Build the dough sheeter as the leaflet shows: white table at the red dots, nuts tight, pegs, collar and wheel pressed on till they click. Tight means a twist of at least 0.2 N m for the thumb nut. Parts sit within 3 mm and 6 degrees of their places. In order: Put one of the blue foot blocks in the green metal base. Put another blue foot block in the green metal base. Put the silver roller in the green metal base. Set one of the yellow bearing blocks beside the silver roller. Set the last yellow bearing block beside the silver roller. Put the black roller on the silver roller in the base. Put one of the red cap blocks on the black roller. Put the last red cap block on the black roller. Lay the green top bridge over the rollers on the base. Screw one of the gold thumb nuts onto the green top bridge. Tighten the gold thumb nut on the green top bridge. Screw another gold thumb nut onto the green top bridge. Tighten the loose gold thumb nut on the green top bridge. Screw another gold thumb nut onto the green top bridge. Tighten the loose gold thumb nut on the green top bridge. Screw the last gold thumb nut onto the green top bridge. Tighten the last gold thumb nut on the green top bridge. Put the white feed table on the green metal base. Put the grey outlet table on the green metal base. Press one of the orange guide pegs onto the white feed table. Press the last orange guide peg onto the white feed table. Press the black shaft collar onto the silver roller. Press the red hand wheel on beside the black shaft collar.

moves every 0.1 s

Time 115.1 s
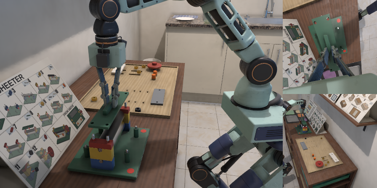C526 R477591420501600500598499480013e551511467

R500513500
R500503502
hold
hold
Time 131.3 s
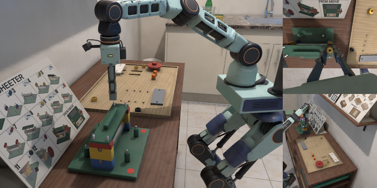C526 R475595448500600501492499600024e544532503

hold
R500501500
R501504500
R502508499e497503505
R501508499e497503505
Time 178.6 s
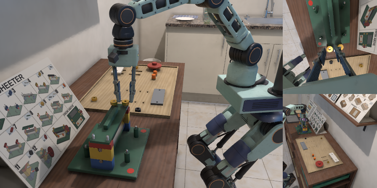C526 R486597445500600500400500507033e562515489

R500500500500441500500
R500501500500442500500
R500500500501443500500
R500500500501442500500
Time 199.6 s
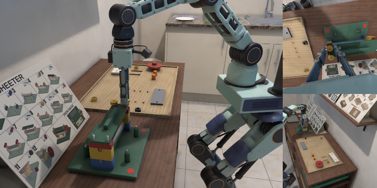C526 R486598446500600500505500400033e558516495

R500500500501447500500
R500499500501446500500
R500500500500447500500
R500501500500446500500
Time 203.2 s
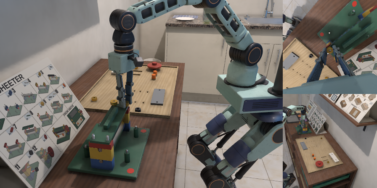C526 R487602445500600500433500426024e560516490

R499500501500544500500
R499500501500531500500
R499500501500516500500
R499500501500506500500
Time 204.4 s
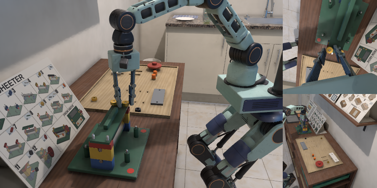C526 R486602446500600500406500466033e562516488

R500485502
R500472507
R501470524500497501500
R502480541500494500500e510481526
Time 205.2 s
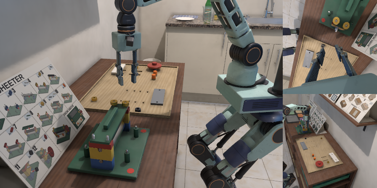C526 R487592475500600499412500453044e568505503

R502507554501493500500
R502507554501492500500
R502506554500492500500
R502507554501493500500
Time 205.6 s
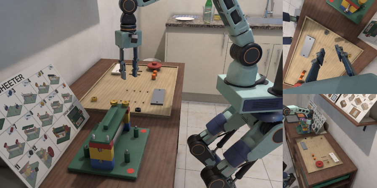C526 R488595499500600499418499443044e572502512

R503506554501493500500
R503507554501493500500
R502507554500493500500
R502507553500493500500
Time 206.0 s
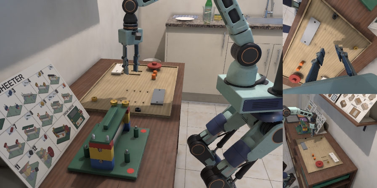C526 R489598519499600499423499436044e573501520

R502507555501493500500
R502507554501493500500
R502507553501493500500
R502507553501493500500
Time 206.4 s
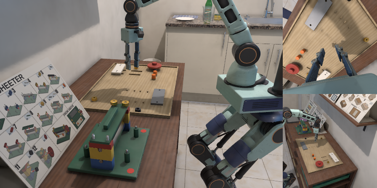C526 R490601545499600500432499427044e572502528

R502507553501493500500
R502507555500492500500
R502508554500492500500
R502507554501493500500
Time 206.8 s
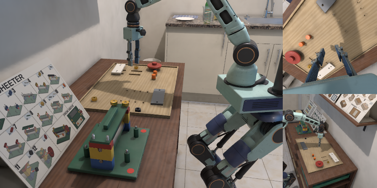C526 R490604568500600499441499420044e569506537

R502506553501493500500
R503507554501493500500
R503508554501493500500e494516530
R502507553501493500500e495519530
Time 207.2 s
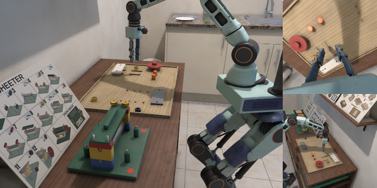C526 R491607589500600500448500414044e565512549

R502507554501493501500
R502507553500493501500
R502508551500493500500
R502511547501494500500
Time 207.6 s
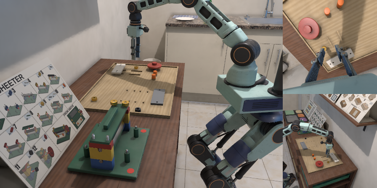C526 R492610614500600499459499409044e562523562

R501516533501496500500
R501517518501498500500
R500511506
hold
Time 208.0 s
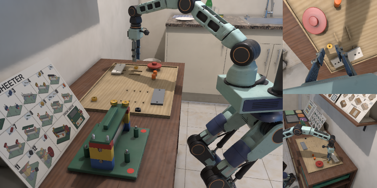C526 R492616621500600499462500408044e560531568

R500500500
hold
R499502500
R499510501500499500500
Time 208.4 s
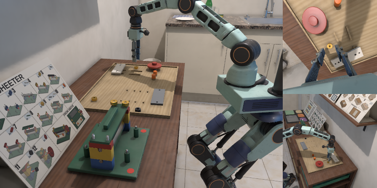C526 R492617622500600500462500408044e560531568

R499520502
R500525502
R500525501
R500520500
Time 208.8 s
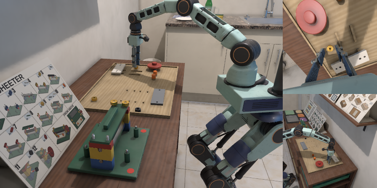C526 R492627622500600500463500407044e558534569

R500515500
R500507500
hold
hold
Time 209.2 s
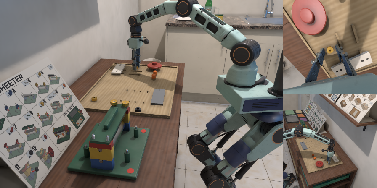C526 R492630622500600500463500407044e558535570

R500500500500500500468
hold
hold
hold
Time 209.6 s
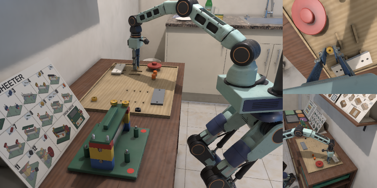C526 R492630622500600500463500407027e558535570

hold
hold
hold
hold
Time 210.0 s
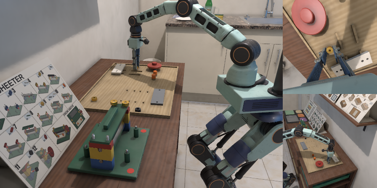C526 R492630622500600500463500407026e558535570

R499486495500497500500
R499474487500493500500
R497473470501484500500
R495482455500474500500
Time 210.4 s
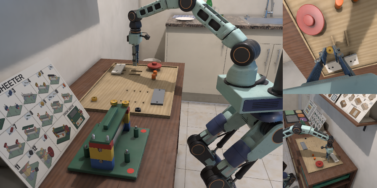C526 R491621613499600500479500402026e560528566

R494487447500470499500
R494489446500469499500
R494490444500468499500
R494490446499469500500
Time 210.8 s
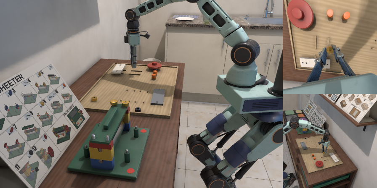C526 R489616590500600501527501404026e564517556

R495489445499469500500
R495489446500469499500
R494490445500469499500
R494490445499469499500
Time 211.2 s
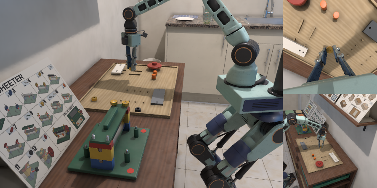C526 R486612566500600501567501426026e566511548

R495490446499469500500
R494490446500470500500
R494490446500470500500
R494490446499469499500
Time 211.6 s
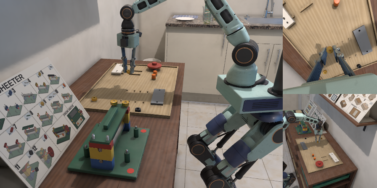C526 R484607542500600501593500464026e567508541

R495490446500469499500
R494490445500469500500
R494489446500469500500e494502491
R495489445499469500500
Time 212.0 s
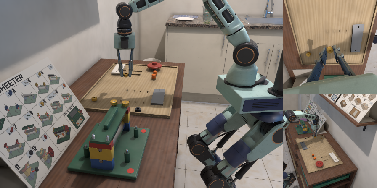C526 R482603519500600501599500511026e565508535

R495491446499470500500
R494490445499469500500
R494490446500469500500
R494490445500469500500
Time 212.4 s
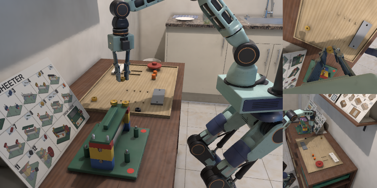C526 R480598495500600500584499555026e560511529

R495490445500469500500
R495490446499469500500
R494490446499469500500
R494490446500470500500
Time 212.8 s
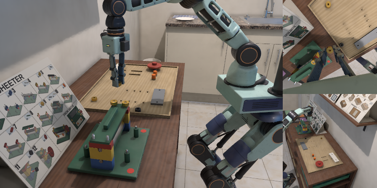C526 R478594472501600500550499587026e553517519

R494490445500469500500
R495491445500469500500
R495491448499470501500
R495492451499472501500
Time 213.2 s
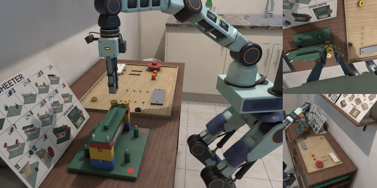C526 R476590449501600500506500600026e546528503

R496498462500479501500
R497505475500486500500
R498504489500493500500
hold
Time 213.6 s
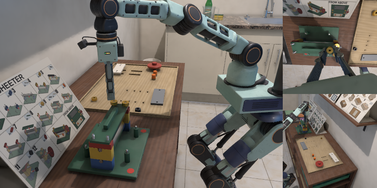C526 R475591439501600501488500599026e544538489

hold
R500500501
hold
hold
hold
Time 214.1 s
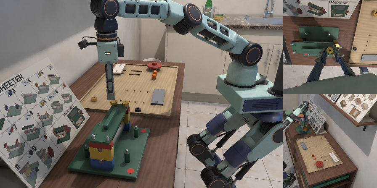C526 R475591439501600501488500599026e544537490

B501503500
B503508500
B505515500
B507521500
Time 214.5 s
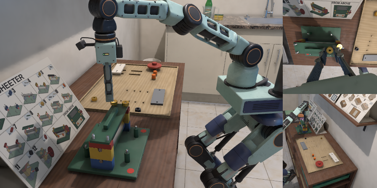C526 R474591435501600500488500599026e543537486

B508526500
B510530500
B511533500
B511535500
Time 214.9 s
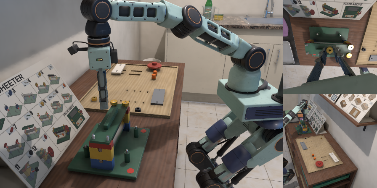C526 R471591421501600501488500599026e541537473

B511535500
B511534499
B511532499
B510530500
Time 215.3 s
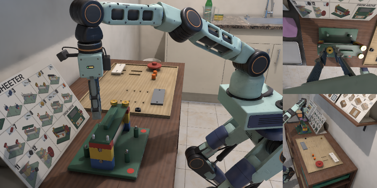C526 R467591406501600501489500599026e537538458

B508526500
B507521500
B505516500
B503509500
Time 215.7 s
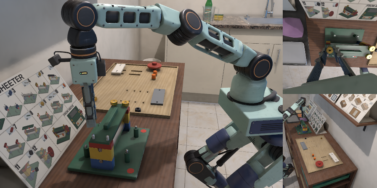C526 R466591398501600501488499599026e535538448

hold
hold
hold
hold
R500501500
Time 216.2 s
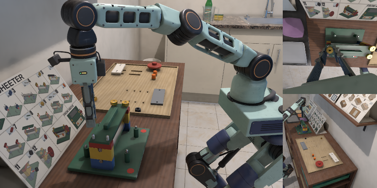C526 R466591398501600501488500599026e535537448

R501506498
R501512497
R501514496
R502514496
